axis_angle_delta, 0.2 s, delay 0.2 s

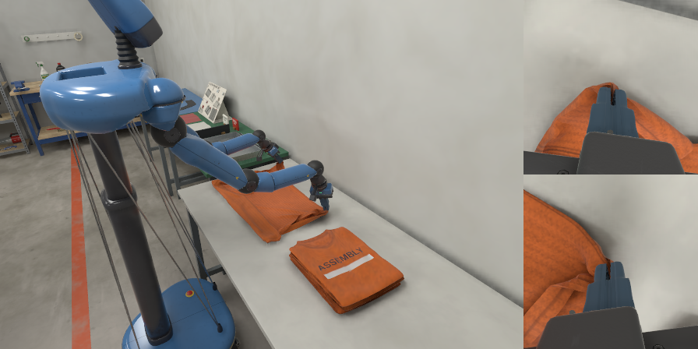R 717 -242 59, 29 -3 -96, 65 -73 22, 3. L 759 253 92, 59 3 -81, 5 -100 0, 3. Base. Camera -96 -1237 902, 39 80 -46, 88 -46 -5

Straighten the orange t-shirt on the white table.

right position: 0.2 -1.1 -0.3; rotation: -0.25 0.02 0.97 16.9; gripper: 0.0
left position: 0.0 -0.2 1.3; gripper: 0.4
base: 0.0 0.0 0.0
